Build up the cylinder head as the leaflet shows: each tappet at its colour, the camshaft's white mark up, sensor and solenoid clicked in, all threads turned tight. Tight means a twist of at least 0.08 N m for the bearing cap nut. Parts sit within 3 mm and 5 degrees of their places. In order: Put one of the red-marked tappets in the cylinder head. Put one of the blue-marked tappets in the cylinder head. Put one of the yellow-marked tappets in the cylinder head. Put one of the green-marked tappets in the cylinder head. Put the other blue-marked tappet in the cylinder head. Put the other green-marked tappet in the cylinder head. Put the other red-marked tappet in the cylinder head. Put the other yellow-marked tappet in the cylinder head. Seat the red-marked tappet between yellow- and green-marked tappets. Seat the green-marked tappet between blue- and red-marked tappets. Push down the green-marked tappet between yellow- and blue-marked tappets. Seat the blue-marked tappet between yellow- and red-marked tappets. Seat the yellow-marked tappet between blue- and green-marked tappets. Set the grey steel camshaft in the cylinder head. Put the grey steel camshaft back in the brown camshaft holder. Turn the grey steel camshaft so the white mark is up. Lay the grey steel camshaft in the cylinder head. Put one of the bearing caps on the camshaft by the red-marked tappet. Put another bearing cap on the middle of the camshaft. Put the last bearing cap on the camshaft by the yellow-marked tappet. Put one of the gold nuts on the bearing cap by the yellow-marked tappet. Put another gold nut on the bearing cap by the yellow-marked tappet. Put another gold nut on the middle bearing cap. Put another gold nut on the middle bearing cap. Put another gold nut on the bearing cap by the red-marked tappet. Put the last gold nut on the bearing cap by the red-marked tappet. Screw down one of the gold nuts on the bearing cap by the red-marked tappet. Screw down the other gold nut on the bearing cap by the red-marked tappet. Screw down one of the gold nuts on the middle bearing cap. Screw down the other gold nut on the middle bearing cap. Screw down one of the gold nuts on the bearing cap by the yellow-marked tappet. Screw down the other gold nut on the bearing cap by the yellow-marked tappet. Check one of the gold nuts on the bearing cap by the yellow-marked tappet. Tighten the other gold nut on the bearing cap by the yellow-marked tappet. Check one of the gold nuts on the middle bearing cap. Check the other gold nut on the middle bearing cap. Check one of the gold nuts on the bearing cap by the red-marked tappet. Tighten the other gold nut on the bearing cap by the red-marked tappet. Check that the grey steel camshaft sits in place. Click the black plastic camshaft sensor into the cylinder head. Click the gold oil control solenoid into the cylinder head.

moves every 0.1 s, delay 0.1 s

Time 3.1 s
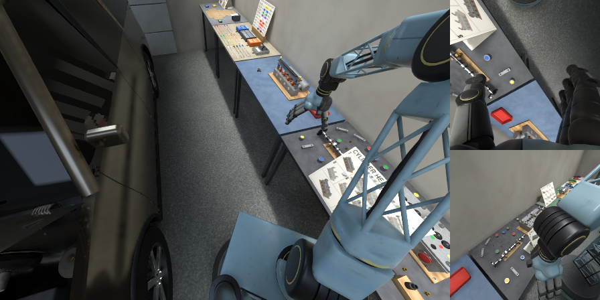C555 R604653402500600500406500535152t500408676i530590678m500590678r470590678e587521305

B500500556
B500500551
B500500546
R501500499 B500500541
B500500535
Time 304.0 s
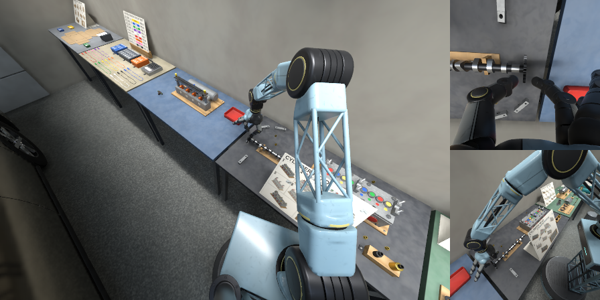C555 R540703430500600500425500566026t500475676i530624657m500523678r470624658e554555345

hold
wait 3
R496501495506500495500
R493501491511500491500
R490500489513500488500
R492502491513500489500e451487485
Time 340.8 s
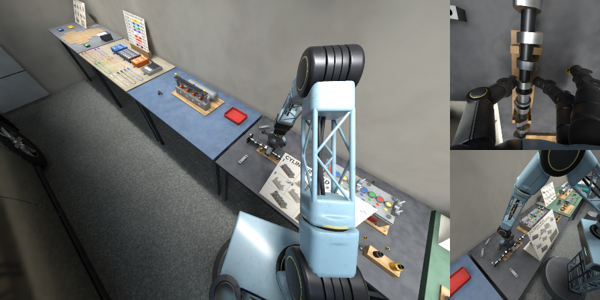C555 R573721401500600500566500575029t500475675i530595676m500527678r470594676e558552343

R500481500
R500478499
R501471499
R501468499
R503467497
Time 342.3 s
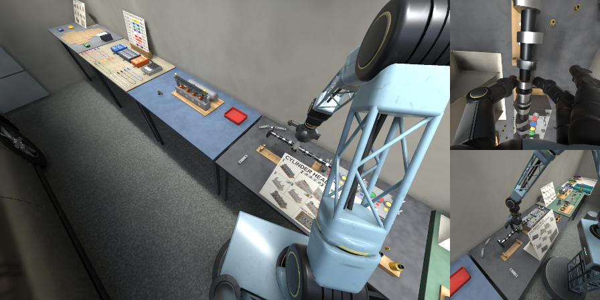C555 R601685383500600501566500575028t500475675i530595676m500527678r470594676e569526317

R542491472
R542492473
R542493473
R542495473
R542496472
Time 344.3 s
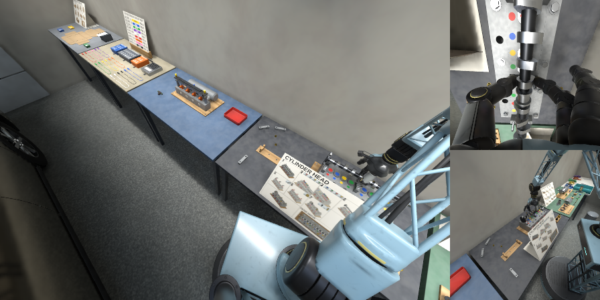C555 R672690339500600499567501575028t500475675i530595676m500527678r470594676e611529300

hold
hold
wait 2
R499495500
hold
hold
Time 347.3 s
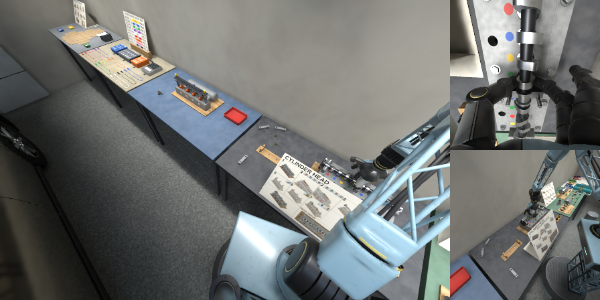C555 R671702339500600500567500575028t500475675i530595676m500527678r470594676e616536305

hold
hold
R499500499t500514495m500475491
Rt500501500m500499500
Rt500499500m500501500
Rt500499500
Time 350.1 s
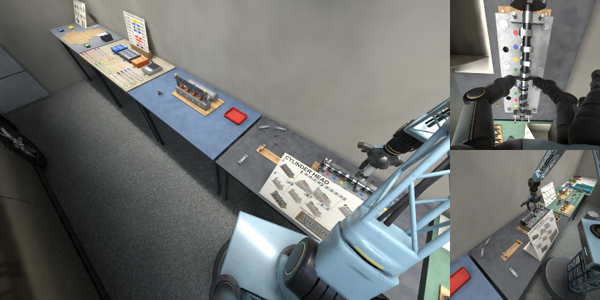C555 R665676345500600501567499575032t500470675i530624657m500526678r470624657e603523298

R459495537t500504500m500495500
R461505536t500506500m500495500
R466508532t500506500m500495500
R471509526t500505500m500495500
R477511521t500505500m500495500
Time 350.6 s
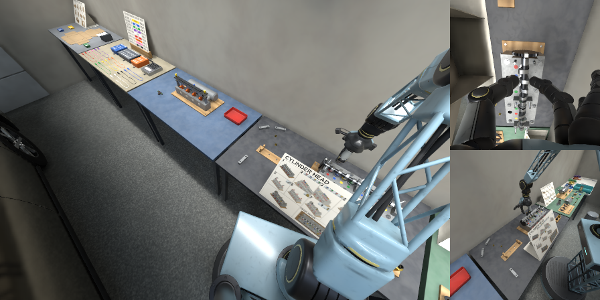C555 R645675363500600500567500575018t500477676i530624657m500518678r470624657e591521303

R484511515t500505500m500495500
R491512508t500505500m500495500
R496508503t500505500m500494500
R499503501t500505500m500494500
Rt500505500m500495500
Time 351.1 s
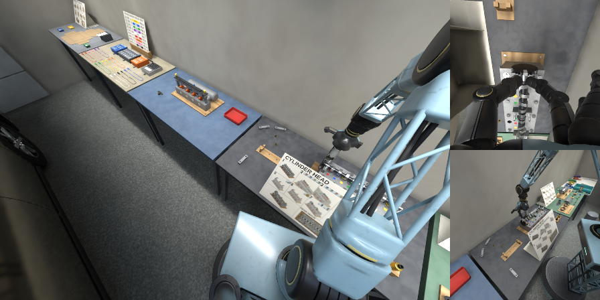C555 R638681368500600500567500575003t500484676i530624657m500511678r470624657e589524309

R500500500t500505500
Rt500503500
Rt500508496i500499502m500487494r500498502
Rt500511495i500494505m500482491r500494505
R501500500t500505498i500493506m500492496r500492506
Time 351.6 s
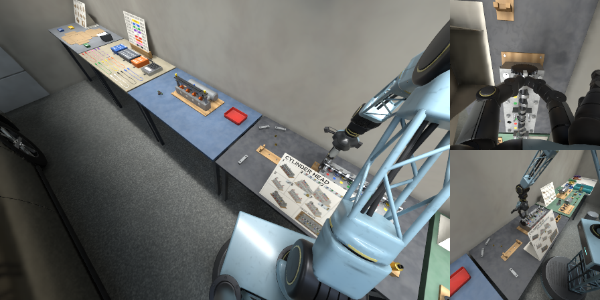C555 R638681368500600500567500575000t500488676i530624657m500507678r470623658e589524309

Rt500502499i500492506m500495498r500492506
Ri500492506m500496498r500493505
Rt500502499i500492505
Ri500494504m500496498r500496503
Rt500502499r500497503
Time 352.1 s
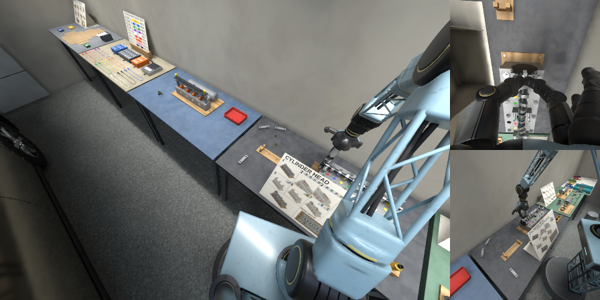C555 R639681368500600500567500575000t500488676i530611667m500507678r470613666e590524309

Ri500499501
hold
hold
R501509501t500502499m500496498
R502517502
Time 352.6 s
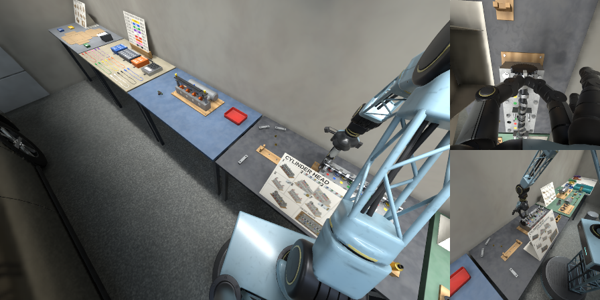C555 R639681369500600500567500575000t500488676i530610668m500507678r470610668e590524309

R502517501
R501510500i500501500
R500506499
R500505500t500501499m500497498
Rt500505497i500500499m500490495r500501499
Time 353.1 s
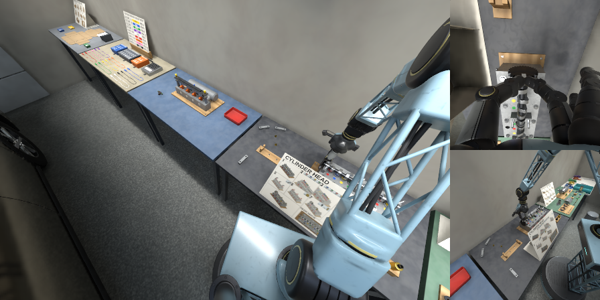C555 R639687369500600500567500575000t500488675i530611668m500508678r470610668e592528313

Rt500515492i500499500m500474485r500500499
R499504499t500525486i500496502m500462474r500497502
R498504498t500523487i500492505m500464476r500492505
R497503497t500524487i500492505m500463475r500492505
R496503496t500525486i500492505m500461473r500492505
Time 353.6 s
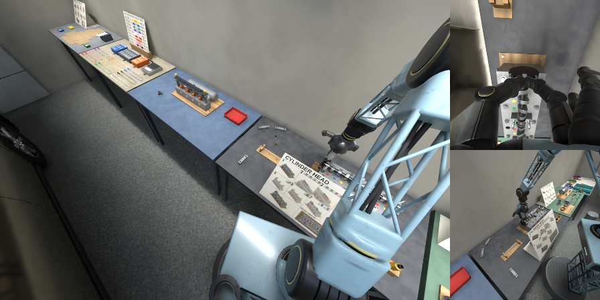C555 R639687369500600500567500575000t500490673i530605671m500506676r470606671e592528313

Ri500491504r500493504
Rt500525486
R499498499t500526486i500495502r500498501
R499492499m500460474r500499500
R500485500r500499500
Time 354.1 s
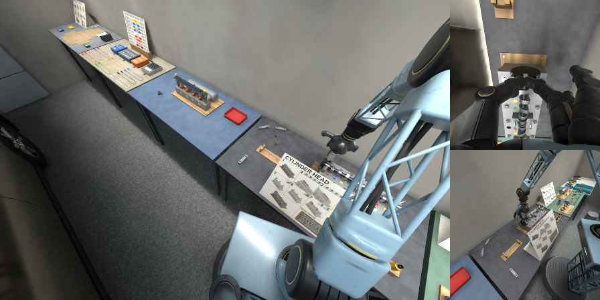C555 R638686368500600500567500575000t500490673i530595676m500506676r470598675e591527312

R502482502m500460473r500499500
R502488502t500525486r500498501
Rt500520489i500493503m500467479r500493503
Rt500514492i500491503m500474485r500491504
Rt500509495i500491503m500483491r500491504
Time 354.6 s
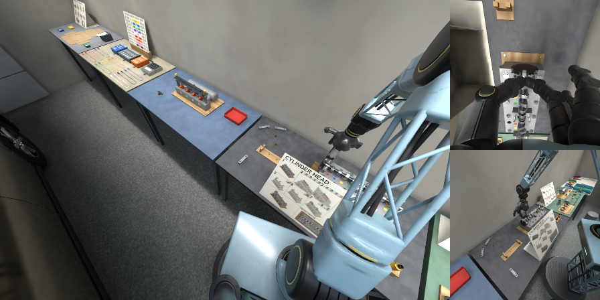C555 R639681368500600500567500575000t500490674i530591678m500506677r470593677e590524309

Rt500503498i500491503m500492496r500491503
Rt500497500i500496502m500501500r500496501
Ri500510497r500508496
Ri500518493r500517493
Rt500504498i500521491m500493496r500520491
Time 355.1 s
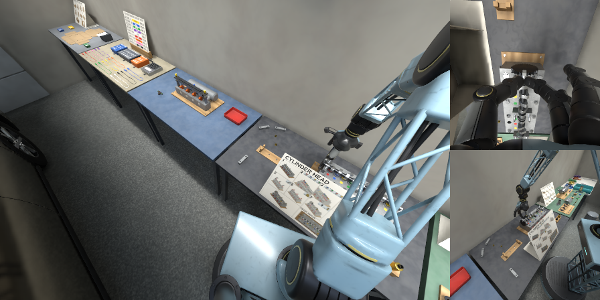C555 R639681368500600500567500575000t500486674i530589679m500508677r470589679e590524309

Rt500494501i500533479m500504502r500532480
Rt500496501i500526482
R499499500m500504502
R496493501500498500500t500498501m500501500
R490488502500495500500t500497501m500508500
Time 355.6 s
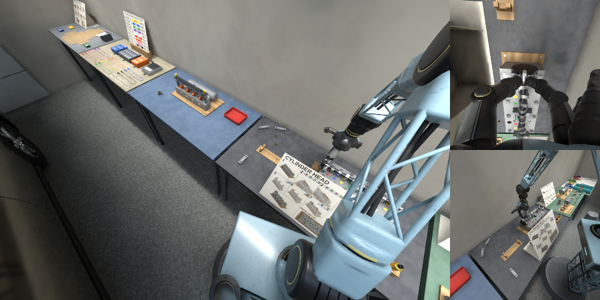C555 R638681368500600500566500575005t500483674i530624658m500511679r470624658e589524309

R477491505500489500500t500494501m500511500
R464499507500482500500t500492501m500512500
R454508510500473500500t500490501m500511500
R449513512500466500500t500489500m500511500
R449514511500462500500t500489500m500511500
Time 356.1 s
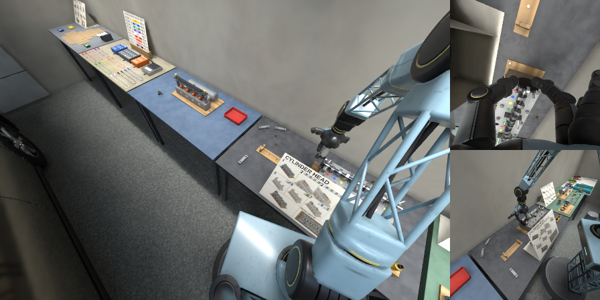C555 R621680372500600500537500593028t500473676i530625657m500525678r470624657e585521307

R451513510500461500500t500489500m500511500
R454513510500461500500t500489500m500511500
R456512510500461500500t500489500m500510500
R458512509500462500500t500488500m500510500
R459512508500462500500t500488500m500511500
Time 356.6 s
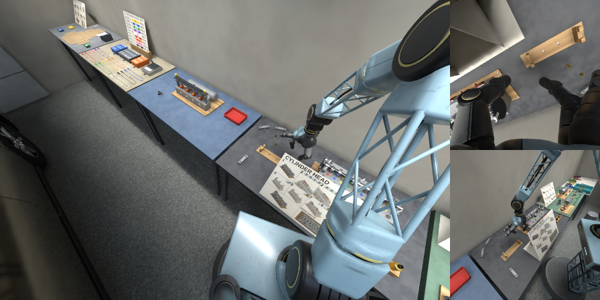C555 R595687378500600500464500593060t500458676i530625657m500541678r470624657e581523311

R460511509500462501500t500488500m500511500
R460511510500461501500t500488500m500512500
R460512509500461500500t500488500m500511500e494509513
R459511509500462500500e493509513
R458511509500462500500e495510514
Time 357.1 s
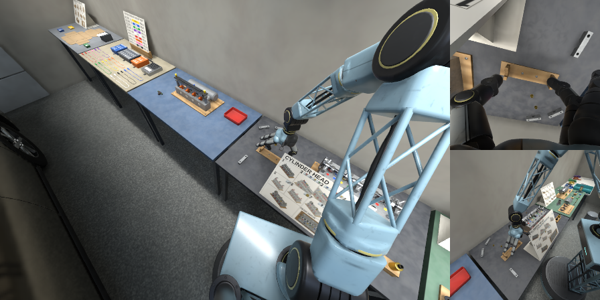C555 R573693382500600500410501544094t500441676i530625657m500558679r470624657e579527317

R458512509500462501500e496512515
R456513509500461501500e495513517
R454513510501461500500e494515518
R451514511501462500500e491517520
R450515510500464500500e488520522
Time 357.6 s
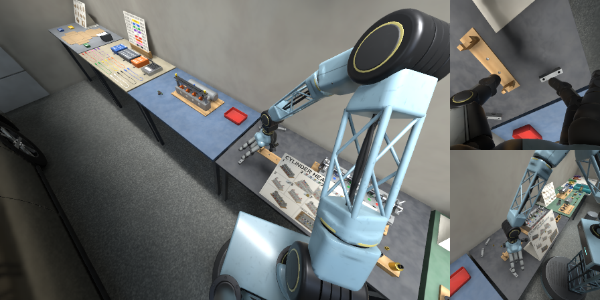C555 R549700388500600500404500472099t500438676i530625657m500560679r470624657e576534326

R453517510500469500500e486521522
R458519509500476501500e485521522
R467521507500484501500e486520520
R478522505501490500500e488519517
R488519503501494500500e492514512
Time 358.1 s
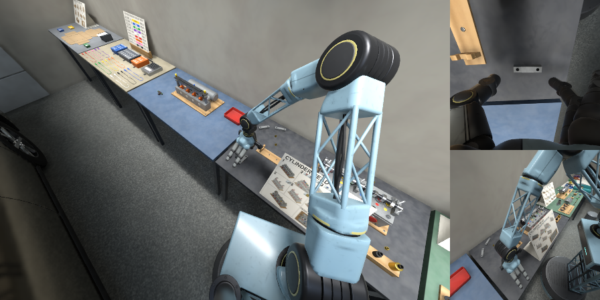C555 R527711392500600499427500431099t500438676i530625657m500560679r470624657e569546338

R495514500e495509507
R499507500e497504503
hold
hold
hold
R500500500
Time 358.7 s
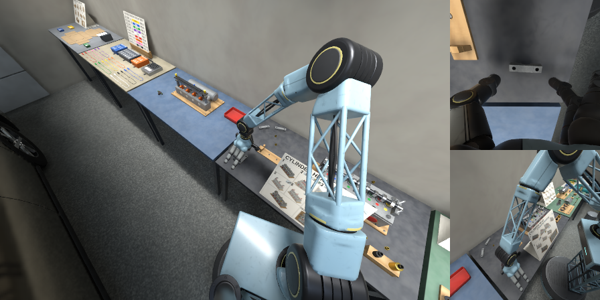C555 R525716393500600500430500429099t500438676i530625657m500560679r470624657e566550342

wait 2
R504507495
R507516492
R505523494
R502524498
R500518499
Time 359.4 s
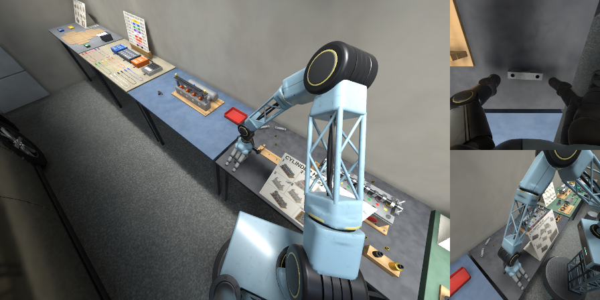C555 R527722391500600500430500429099t500437676i530625657m500560679r470624657e565553344

R500509500
R500503500
hold
hold
Rt500504500m500500499
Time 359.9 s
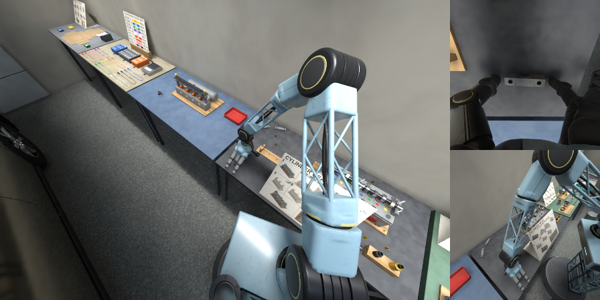C555 R526727390500600500430500429099t500437676i530625657m500560679r470624657e563557346

Rt500507500m500496500
Rt500510500m500493500
Rt500510500m500490500
Rm500489500
Rt500505500m500495500
Rt500500499
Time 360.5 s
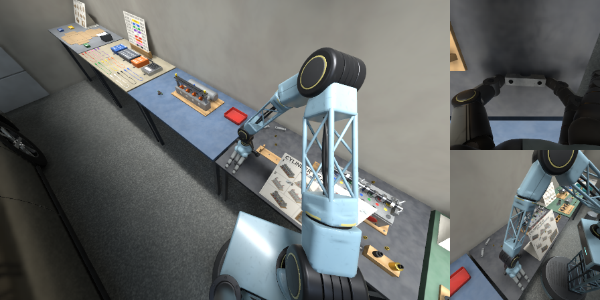C555 R526727390500600500430500429080t500448676i530625657m500551678r470624657e563557346

Rt500505499i500496504m500491499r500498502
Rt500510499i500493506m500484498r500494505
Rt500512499i500493506m500482497r500491508
Rt500514499i500492506m500480497r500492507
Ri500492506r500492506
Ri500492506r500493505
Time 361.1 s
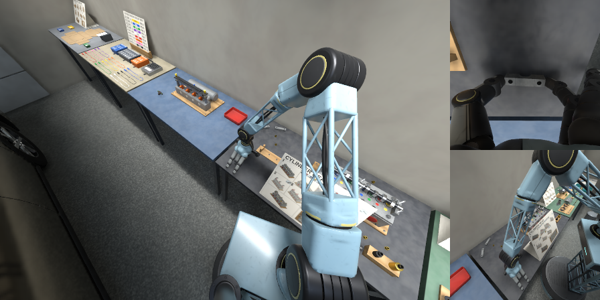C555 R526727390500600500430500429077t500449676i530617663m500549678r470617664e563557346

Ri500492505r500495503
Ri500492505
R500498500i500492504r500502499
R501491499i500492504
R503482499500501500500i500493504r500504497
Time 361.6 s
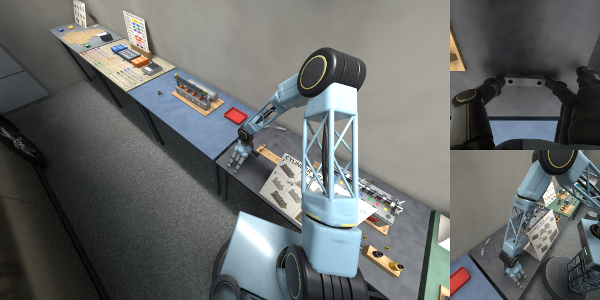C555 R526727390500600500430500429076t500449676i530605672m500549678r470604673e563557346

R509472498500503500500i500493503
R516464496500507500500
R527459493500513501500
R537458491500520501500
R546462490499527500500
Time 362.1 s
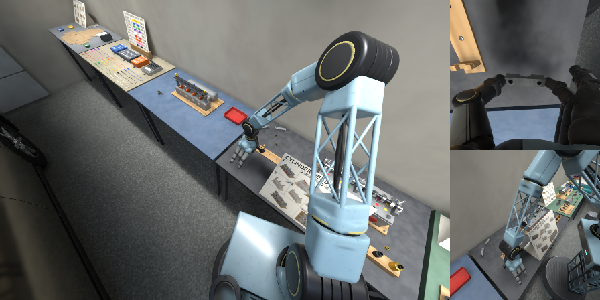C555 R533711389500600501422500437076t500449676i530595676m500549678r470602674e570544337

R550468489499533500500
R551474488499537500500
R550477489499538500500
R547481489499538500500
R544484490500539500500
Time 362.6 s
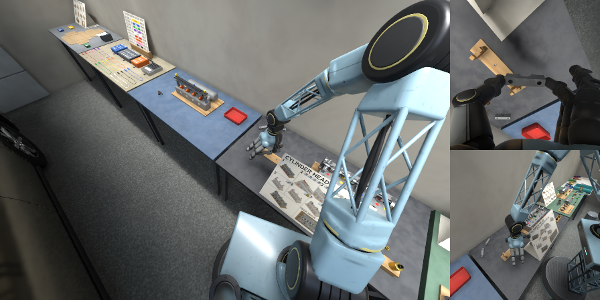C555 R559694383500600500400500494076t500449676i530595676m500549678r470602674e579529320

R543486490500539500500
R542488490499538500500
R542489491499538500500
R541489491500538500500
R541488490500539500500
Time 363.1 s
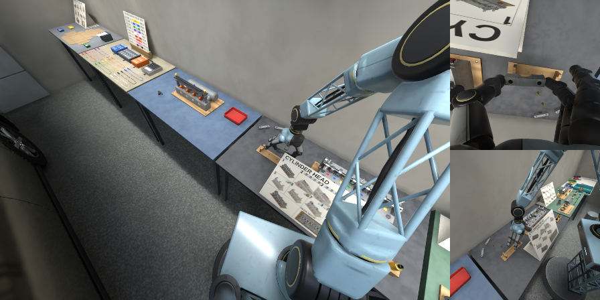C555 R583687378499600500422499563076t500449676i530595676m500549678r470602674e582523310

R542488490499539500500
R543488491499538499500
R543489490500538499500
R544488489500538500500
R547487489500538500500
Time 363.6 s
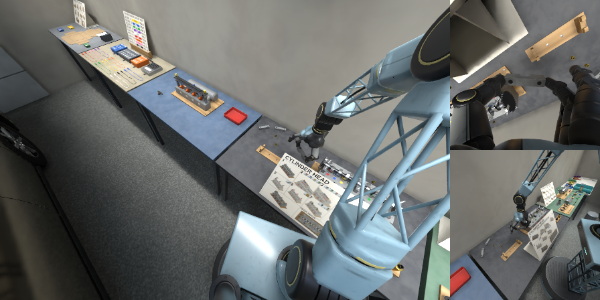C555 R606681373500600500485500599076t500449676i530595676m500549678r470602674e583520305

R551489490500537500500
R552493488500536500500
R550499489500531500500
R544505490499525500500
R533514493499517499500
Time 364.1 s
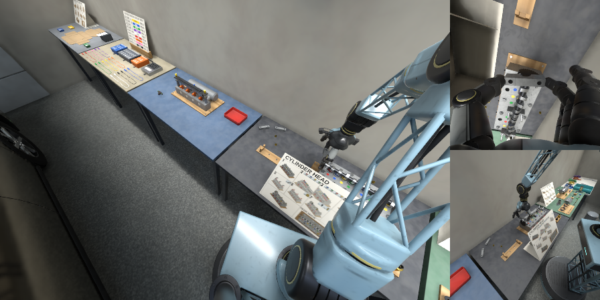C555 R632676367499600501551500586076t500449676i530595676m500549678r470602674e588520304

R522520495500510499500
R511519497500505499500
R505514498
R501507500
R500502500
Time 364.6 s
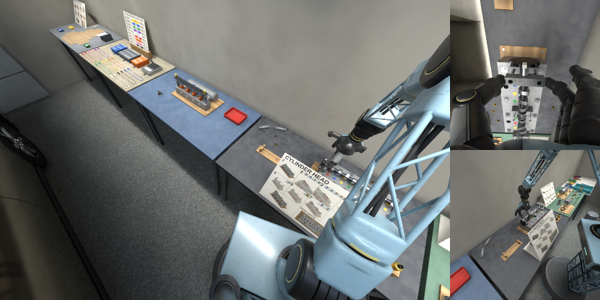C555 R643685364500600499567501575076t500449676i530595676m500549678r470602674e594526309

hold
hold
hold
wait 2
R499502499
R498504498
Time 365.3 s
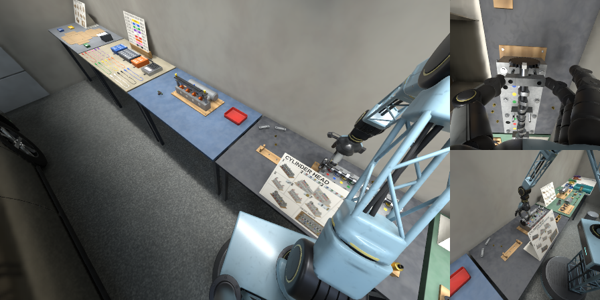C555 R644685364500600500566500575076t500449676i530595676m500549678r470602674e594526309

R498505499
R500504500
R500504500
R500504500
R500505500
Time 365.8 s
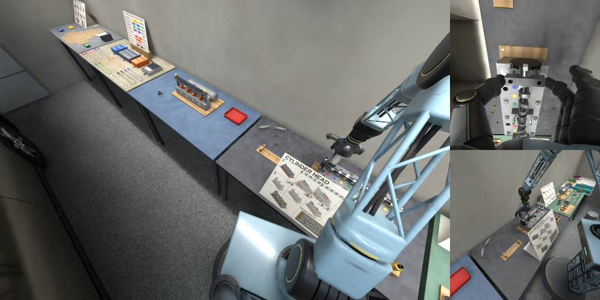C555 R643688364500600500566500575076t500449676i530595676m500549678r470602674e595527310

R500504500
R500502500
hold
hold
R500503500
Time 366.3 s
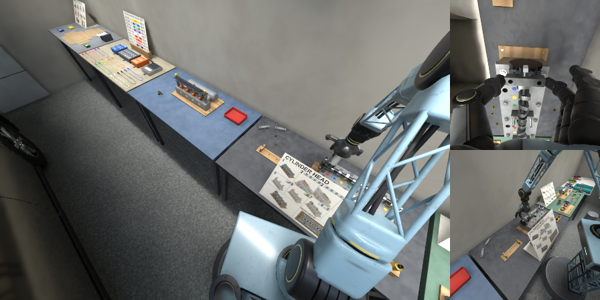C555 R643689364500600500566500575076t500449676i530595676m500549678r470602674e595528311

R500507500
R500509500
R500508500
R500507500
R500506500
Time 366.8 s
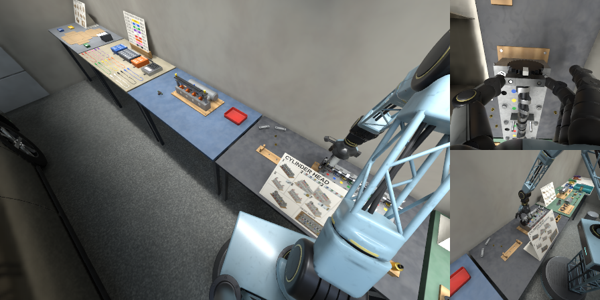C555 R643693364500600500566500575076t500449676i530595676m500549678r470602674e597530313

R500505500
R500504500
hold
hold
hold
Rt500510499m500485498r500505497
